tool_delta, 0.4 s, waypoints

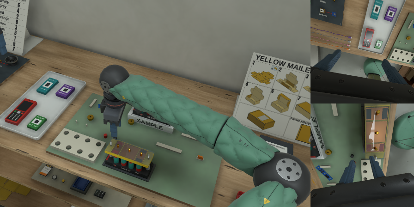R -78 753 660, 0 100 -1, -16 -1 -99, 38. L -516 578 842, 0 100 0, 94 0 -33, 110. Camera 1689, 5 69 72, 100 -7 0

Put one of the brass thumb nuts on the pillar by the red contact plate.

R412420505501500449500 L500500500
